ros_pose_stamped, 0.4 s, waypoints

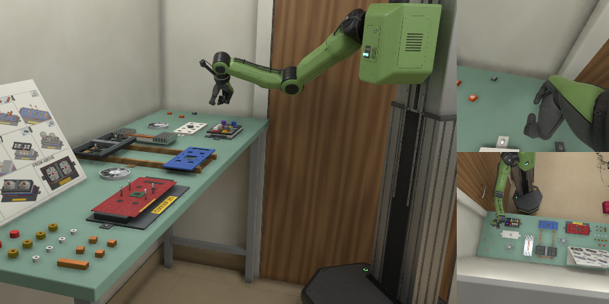R 475 -566 75, 29 -17 -94, -74 -66 -11, 13, tips 17 27 106, 17 67 108, 7 44 74, -10 40 66. Base. Camera 981 1341 454, -27 -92 -28, -96 28 3
pose: {position: {x: 0.4746, y: -0.5660, z: 0.0745}, orientation: {x: 0.895, y: -0.410, z: 0.171, w: 0.019}}
gripper: {position: 0.0131}
thumb: {thumb_x: 0.0172, thumb_y: 0.0273, thumb_z: 0.1065}
index: {index_x: 0.0172, index_y: 0.0670, index_z: 0.1076}
middle: {middle_x: 0.0066, middle_y: 0.0437, middle_z: 0.0738}
ring: {ring_x: -0.0100, ring_y: 0.0403, ring_z: 0.0659}
base: {forward: 0.0000, left: 0.0000, turn_left: 0.000}

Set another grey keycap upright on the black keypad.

pose: {position: {x: 0.5069, y: -0.5471, z: 0.0679}, orientation: {x: 0.965, y: -0.223, z: 0.139, w: -0.007}}
gripper: {position: 0.0136}
thumb: {thumb_x: 0.0170, thumb_y: 0.0273, thumb_z: 0.1065}
index: {index_x: 0.0170, index_y: 0.0670, index_z: 0.1076}
middle: {middle_x: 0.0066, middle_y: 0.0441, middle_z: 0.0730}
ring: {ring_x: -0.0101, ring_y: 0.0402, ring_z: 0.0653}
